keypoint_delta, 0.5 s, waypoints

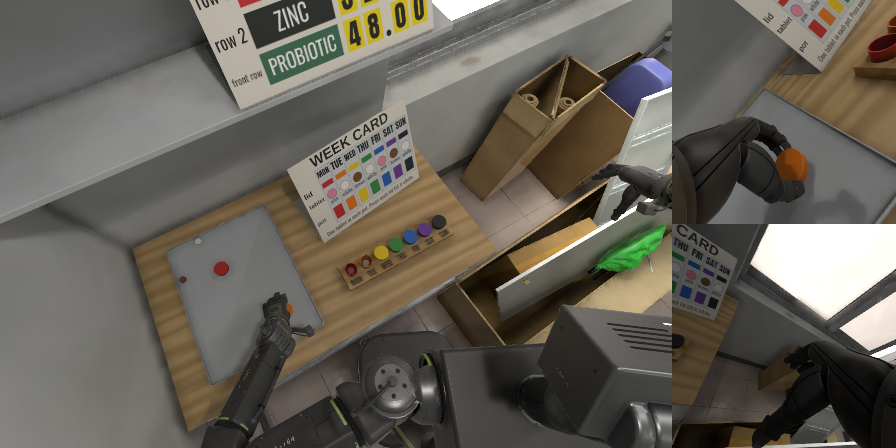R 578 638 331, 0 100 0, -6 0 100, 81, tips 13 -10 103, 18 89 104, 3 90 105, -11 90 102, -24 88 86. L -172 944 131, 0 100 0, 29 0 -96, 39, tips 12 -12 104, 20 -64 105, 5 -65 105, -8 -33 49, -17 -33 44. Base. Camera 1009, -2 92 39, 100 3 0

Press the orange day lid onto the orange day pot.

R500500501499500499499500499t500500500i500500500 L607497587491499512511499487t501485497i499508499m500507499r499498498l500498498 B500500500
